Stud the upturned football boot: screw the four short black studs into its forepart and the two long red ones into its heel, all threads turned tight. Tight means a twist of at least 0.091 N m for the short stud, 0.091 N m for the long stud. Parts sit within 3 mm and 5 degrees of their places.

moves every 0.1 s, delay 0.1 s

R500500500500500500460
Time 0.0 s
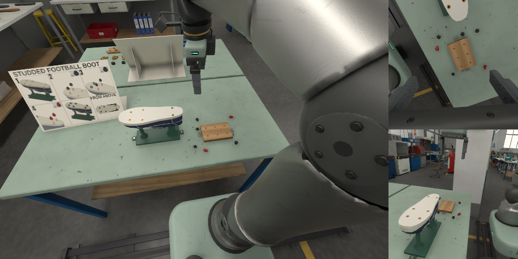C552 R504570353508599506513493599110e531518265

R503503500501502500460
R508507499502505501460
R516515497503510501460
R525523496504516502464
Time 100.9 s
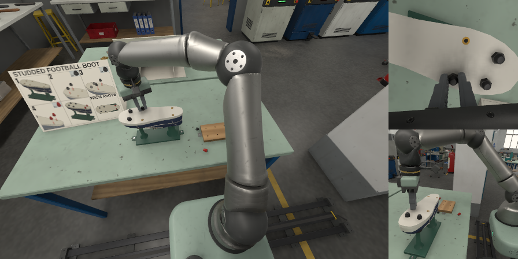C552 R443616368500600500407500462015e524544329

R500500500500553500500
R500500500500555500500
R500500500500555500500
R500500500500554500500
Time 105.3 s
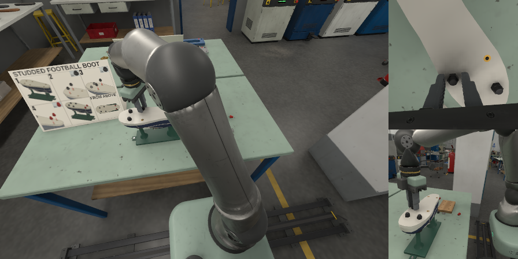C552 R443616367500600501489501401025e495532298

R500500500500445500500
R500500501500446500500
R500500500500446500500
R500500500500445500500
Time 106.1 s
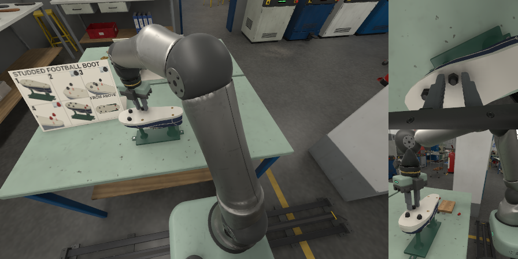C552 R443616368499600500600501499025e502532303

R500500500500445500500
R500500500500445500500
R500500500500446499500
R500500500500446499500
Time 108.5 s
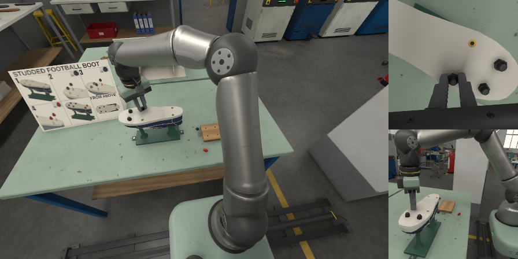C552 R443616368501600500424501435015e518538320

hold
R500500500500502500500
R500500500500512500500
R500500500500524500500
R500500500500538500500
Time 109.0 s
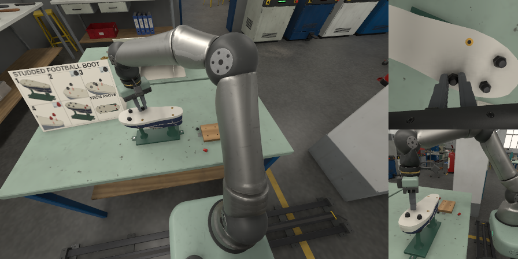C552 R443616368500600500413500450015e517538319

R500500500500549500500
R500500500500554500500
R500500500500554500500
R500500500500554500500
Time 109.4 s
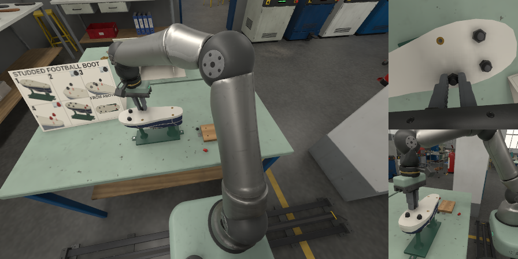C552 R443616368500600500403500526015e513535315

R500500500500555500500
R500500500500555500500
R500500500500555500500
R500500500500554500500
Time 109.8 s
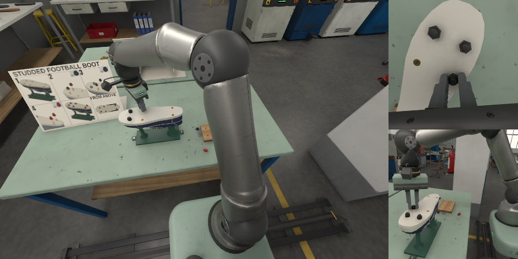C552 R443616368500600500455500589015e509534311

R500500500500554500500
R500500500500555500500
R500500500500555500500
R500500500500555500500
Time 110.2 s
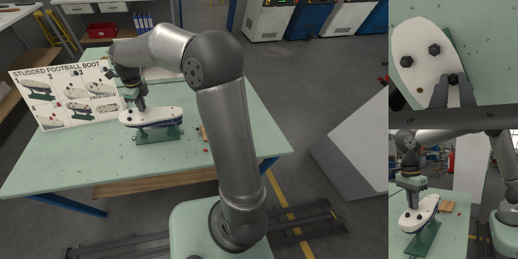C552 R443616368500600500536500593015e506533307

R500500500500555500500
R500500500500554500500
R500500500500554500500
R500500500500555500500
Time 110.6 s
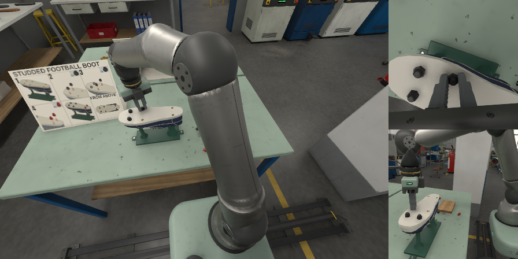C552 R443616368500600500593500537015e503532304

R500500500500555500500
R500500500500555500500
R500500500500554500500
R500500500500554500500
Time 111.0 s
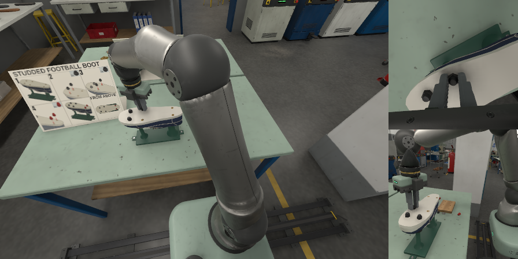C552 R443616368500600500590500456015e499532301

R500500500500555500500
R500500500500555500500
R500500500500555500500
R500500500501554500500
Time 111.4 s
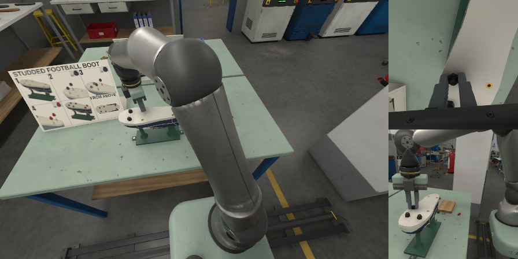C552 R443616368500600500527500404015e496533299

R500500500501554500500
R500501500500555500500
R500501500500553500500
R500500500500544500500
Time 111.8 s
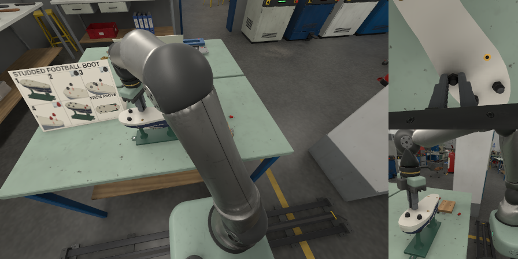C552 R443616368500600500448500415015e493533296

R500500500500534500500
R500500500500519500500
hold
hold
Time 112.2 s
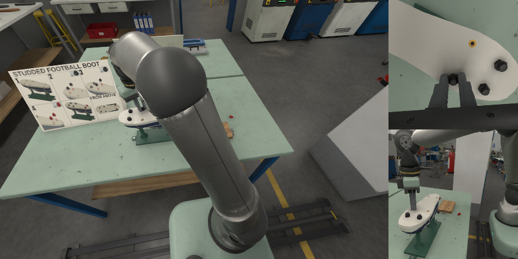C552 R443616368500600500424500435015e491533295

R500500500500500500510
hold
hold
hold
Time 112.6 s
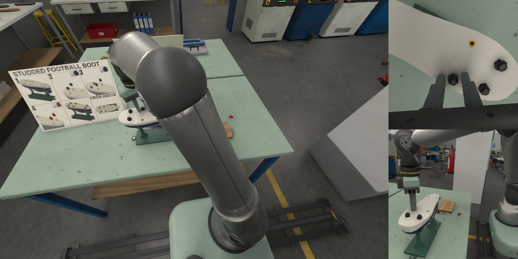C552 R443616368500600500424500435025e491533295

R500500500500498500500
R500500500500488500500
R500500500500476500500
R500500500500462500500
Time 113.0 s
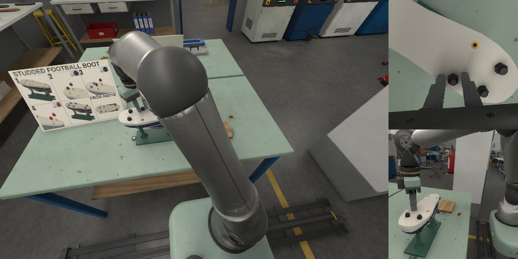C552 R443616368500600500437500422025e492533296

R500500500500451500500
R500500500500447500500
R500500500500446500500
R500500500500445500500
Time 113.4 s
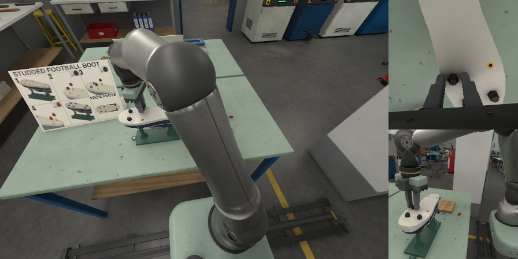C552 R443616368500600500510500400025e495533298

R500500500500445500500
R500500500500445500500
R500500500500445500500
R500500500499446500500
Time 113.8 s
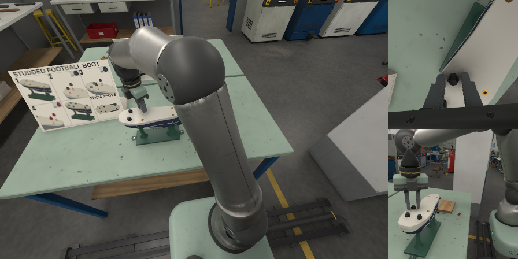C552 R443616368500600501581500441025e499532301

R500500500499446500500
R500500500500445500500
R500500500500445500500
R500500500500446500500
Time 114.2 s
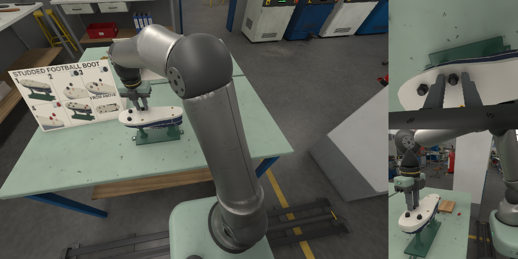C552 R443616368500600500595500530025e502532304

R500501500500446500500
R500500499500445500500
R500500500500445500500
R500500500500445500500
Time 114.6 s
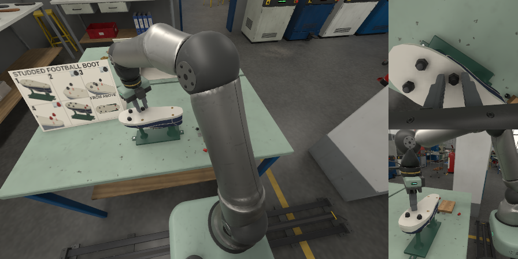C552 R443616368500600500551500586025e505533307

R500500500500446500500
R500500500500446500500
R500500500500445500500
R500500500500445500500
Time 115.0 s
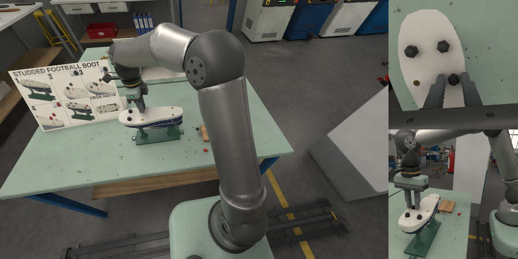C552 R443616367500600500471500596025e508534310

R500500500500445500500
R500500500500446500500
R500500500500446500500
R500500500500445500500
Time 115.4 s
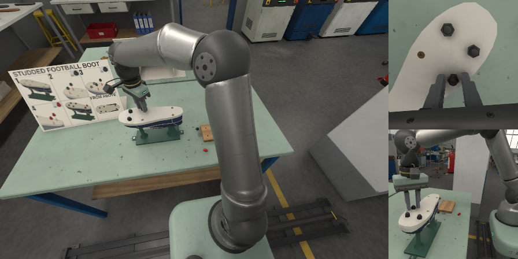C552 R443616367500600500410500543025e512535314

R500500500500445500500
R500500500500446500500
R500500500500447500500
R500501500500455500500
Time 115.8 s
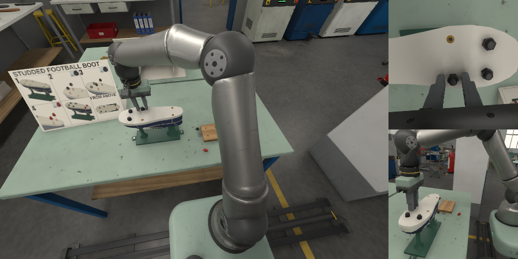C552 R443616367501600500407501462025e515537318

R500501500500467500500
R500500500500482500500
hold
hold
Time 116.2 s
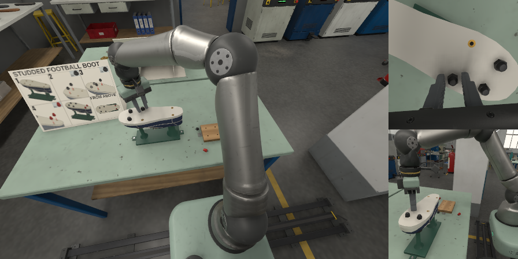C552 R443616367501600500424501435025e517538320

hold
R500500500500500500475
hold
hold
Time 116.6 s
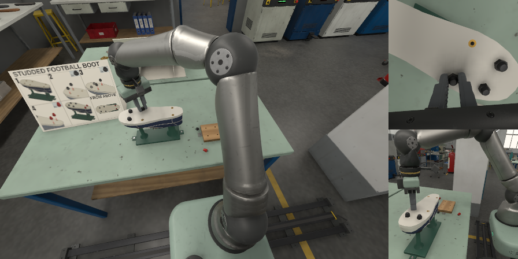C552 R443616368501600500424501435015e517538320

hold
R500500500500506500500
R500500500500517500500
R500500500500531500500
R500500500500544500500
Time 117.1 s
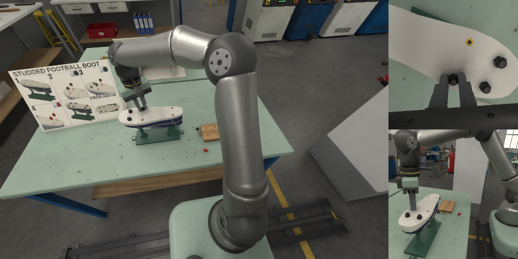C552 R443616368501600500413501450015e516537318

R500500500500550500500
R500500500500552500500
R500500500500553500500
R500500500500553500500
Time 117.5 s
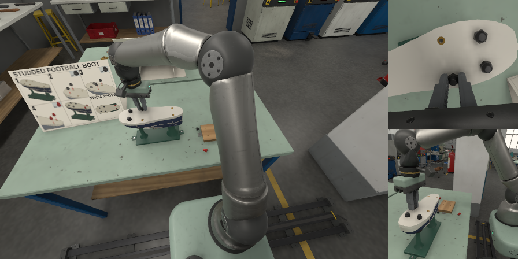C552 R443616368500600499403500524015e512535314

R500500500500553500500
R500500500500553500500
R500500500500553500500
R500500500500553499500
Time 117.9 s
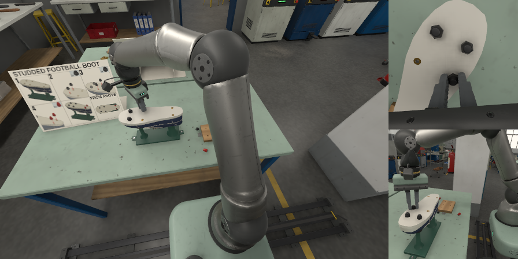C552 R443616368500600499450500587015e509534310

R500500500500553499500
R500500500500553500500
R500500500500553500500
R500500500500553500500
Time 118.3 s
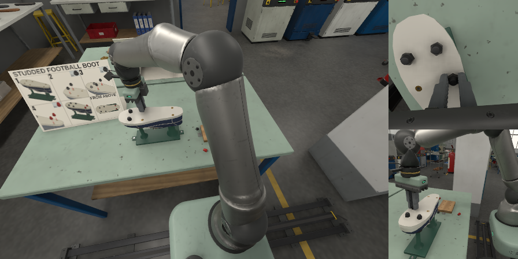C552 R443616368500600500538500592015e505533307

R500500500500553500500
R500500500500553500500
R500500500500553500500
R500500500500553500500
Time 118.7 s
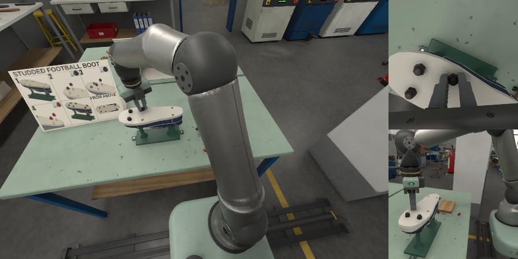C552 R443616368500600500589500545015e502532304

R500500500500553500500
R500500500500553500500
R500500500500553500500
R500500500500553500500
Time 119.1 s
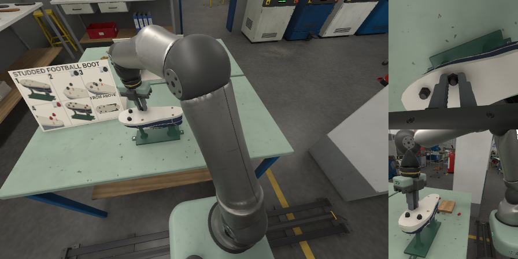C552 R443616368500600500594500467015e499532301

R500500500500552500500
R500500500500552500500
R500500500500553500500
R500500500500553500500
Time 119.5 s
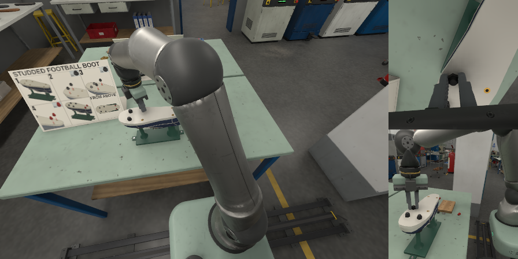C552 R443616368500600500542500409015e496533299

R500500500500553500500
R500500500500553500500
R500500500500548500500
R500500500500540500500
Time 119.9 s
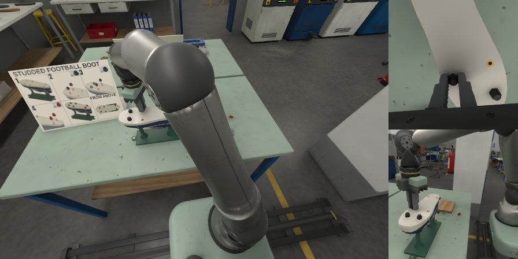C552 R443616368500600500464500407015e493533296

R500500500500531499500
R500500500500522499500
R500500500500515500500
R500500500501511500500
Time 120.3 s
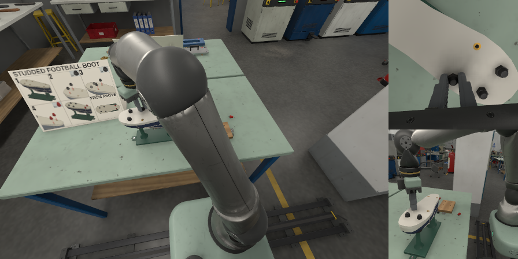C552 R443617368501600500429500430015e491533295

R500500500500509500500e495500496
R500500500500506500500e492502494
R500500500500504500500
hold
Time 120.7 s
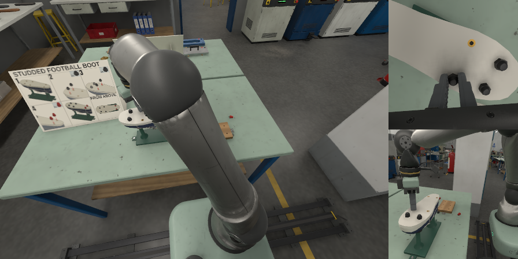C552 R443617368500600500422500438015e489534294

hold
R500500500500502500500e495501496
R500500500500503500500e493502494
hold
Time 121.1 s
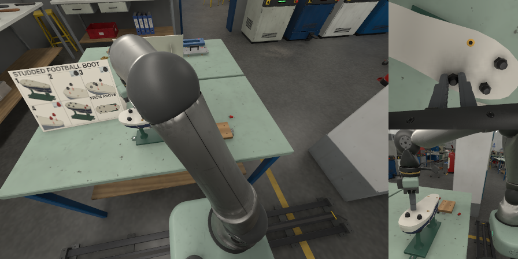C552 R443617368500600500420500440015e487534292

hold
hold
R500500500500501500511
hold
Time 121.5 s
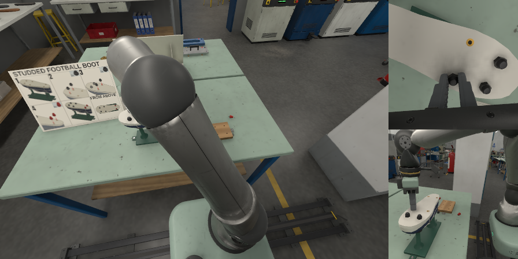C552 R443616368500600500420500440016e487534292

hold
hold
R500497500
R500492500
R503486500500497500500
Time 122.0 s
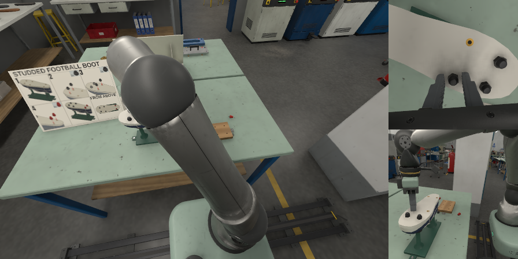C552 R443616368500600500419500441026e487534292

R507482500500491501500
R514481501500482502500
R523484501500472503500
R531489502501463504500
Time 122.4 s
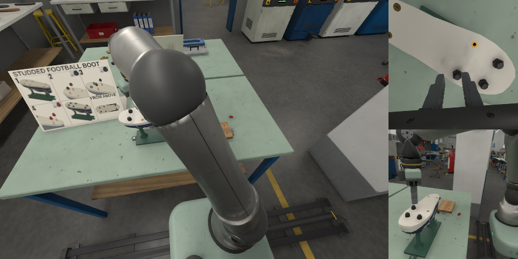C552 R447608368498600500433499426026e495530291

R536494502502456505500
R539497503502452506500
R540498503503450506500
R540498503505450506500
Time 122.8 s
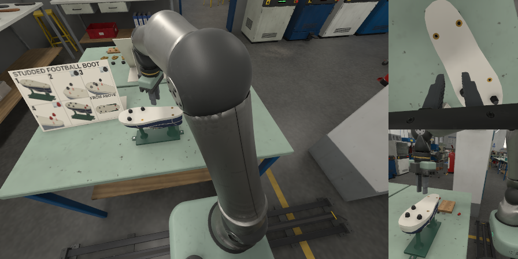C552 R464606369490600499494499400026e508525289

R540498502506451506500
R540498502507451506500
R540498503508451506500
R538500502509451506500
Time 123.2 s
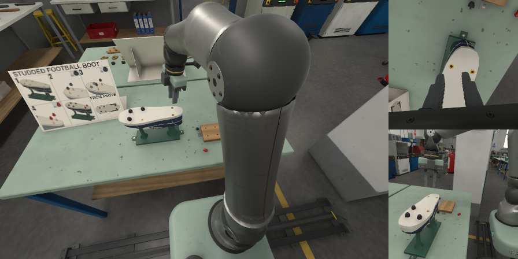C552 R481605370482598499564511424026e519522287

R535504502509451506500
R530511502510451505500
R523519502512451504500
R517528501512451503500
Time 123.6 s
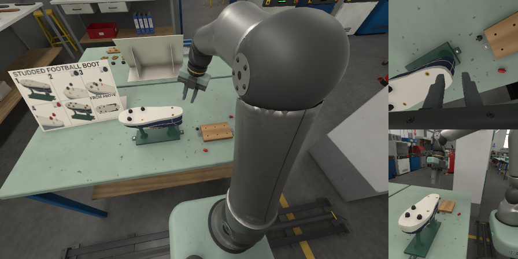C552 R496608370475597497596525489026e523522288

R511535501513451502500
R508539501513451501500
R507539500513451501500e496505517
R507540500513451502500e496506519
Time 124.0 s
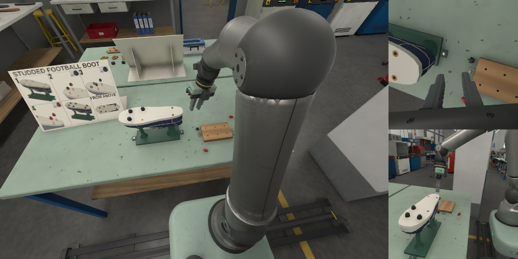C552 R501624371474597496576523561026e523524295

R507540500513451502500
R507537501513454502500
R506532501512459501500
R504525500509468501500
